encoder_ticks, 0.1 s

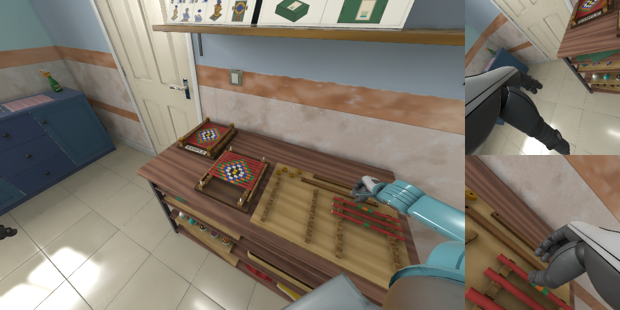R joints -50 53 37 112 18 -50 68, 293 -622 901, 11 -13 -99, 64 -75 17, 26, tips 15 26 125, 24 68 125, 7 68 125. L joints 119 93 -105 142 68 -73 52, 367 336 1105, 0 0 -100, -100 0 0, 96, tips 15 12 123, 21 -106 124, 4 -106 125. Torso joints 367. Base. Head -22 41. Camera 127 -31 1432, 70 -28 -65, -37 -93 0
1477,2651,2469,3319,2254,1475,2823,26,15,26,125,24,68,125,7,68,125,3398,3112,859,3669,2821,1218,2642,96,15,12,123,21,-106,124,4,-106,125,367,0,0,2048,1801,2513

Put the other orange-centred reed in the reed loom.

1477,2618,2505,3223,2339,1557,2692,27,15,26,125,23,68,125,7,68,125,3397,3110,858,3669,2820,1218,2643,96,15,12,123,21,-106,124,4,-106,125,367,0,0,2048,1802,2512
